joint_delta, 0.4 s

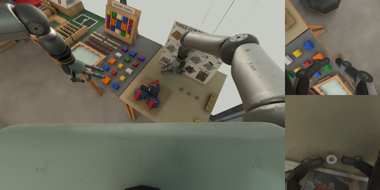R joints 80 19 -121 47 -58 15 50, 649 -265 9, 0 0 -100, 26 96 0, 33, tips 0 -26 129, 23 100 131, 0 24 130, -23 102 129. L joints 114 59 -120 120 -76 6 76, 446 312 222, 0 0 -100, -30 95 0, 10, tips 0 15 145, 23 -102 129, 0 -13 146, -23 -102 129. Torso joints 876. Base. Camera 118 1 720, 42 0 -91, -1 -100 0

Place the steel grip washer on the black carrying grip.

R500502501503501497501493t500505500i500502498m500495500r500500500 L500500500500500500500501t500500499i500499500m500500500r500500500 B500500500
